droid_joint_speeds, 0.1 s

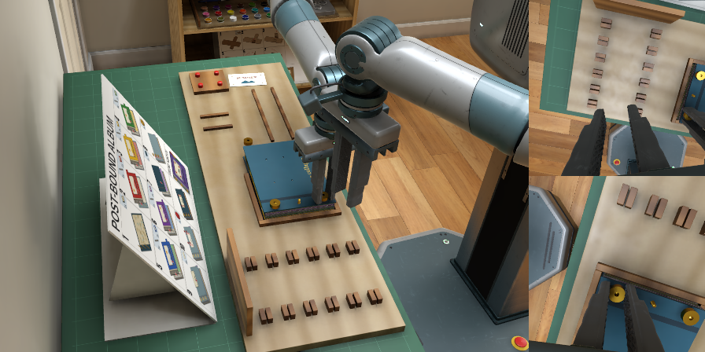R joints 81 5 -95 93 -99 85 -6, 533 94 64, 0 0 -100, 100 9 0, 19. L joints 99 49 -91 106 -83 94 -107, 584 273 245, 0 0 -100, 25 -97 0, 29. Torso joints 752. Base. Camera 959 926 924, -25 -71 -66, -95 31 3

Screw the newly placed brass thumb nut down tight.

[-0.08, 0.01, 0.10, 0.01, -0.08, 0.10, 2.14, 1.00, 0.00, 0.00, 0.00, 0.00, 0.00, 0.00, 0.00, 0.78, 0.000, 0.000, 0.000, 0.00]
